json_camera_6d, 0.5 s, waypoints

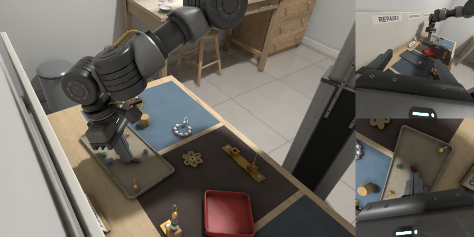R -123 88 637, 25 78 57, -25 63 -74, 1. L 345 225 212, -89 -11 44, 43 -52 74, 110. Base. Camera 507, 4 -76 -65
{"right": {"position": [-0.123, 0.088, 0.637], "rotation": [0.935, -0.047, -0.351, -0.246, 0.626, -0.740], "gripper": 0.001}, "left": {"position": [0.345, 0.225, 0.212], "rotation": [-0.142, -0.847, -0.513, 0.429, -0.520, 0.739], "gripper": 0.110}, "base": [0.000, 0.000, 0.000]}

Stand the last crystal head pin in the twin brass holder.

{"right": {"position": [-0.123, 0.070, 0.624], "rotation": [0.962, -0.017, -0.272, -0.201, 0.630, -0.750], "gripper": 0.000}, "left": {"position": [0.346, 0.224, 0.212], "rotation": [-0.142, -0.847, -0.513, 0.429, -0.519, 0.739], "gripper": 0.110}, "base": [0.000, 0.000, 0.000]}
